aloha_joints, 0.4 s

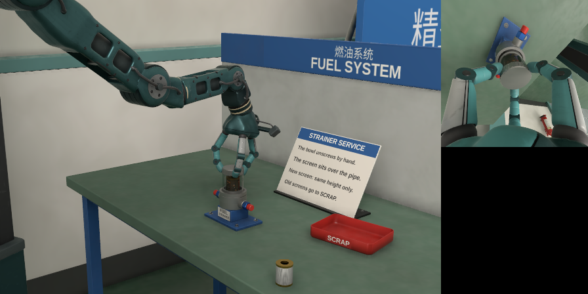R joints 17 46 49 -4 -68 -172, 606 -160 140, -20 9 -97, -89 40 22, 49, tips 0 -32 152, 29 17 152, -29 17 152. Torso joints 831. Base. Camera -676 -798 567, 86 45 -25, 47 -88 0
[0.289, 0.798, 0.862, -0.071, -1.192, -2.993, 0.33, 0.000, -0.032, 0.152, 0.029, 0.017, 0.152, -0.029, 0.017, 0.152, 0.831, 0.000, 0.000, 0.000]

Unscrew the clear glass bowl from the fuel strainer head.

[0.287, 0.801, 0.862, -0.084, -1.196, -2.967, 0.24, 0.000, -0.016, 0.146, 0.008, 0.005, 0.142, -0.008, 0.005, 0.142, 0.831, 0.000, 0.000, 0.000]
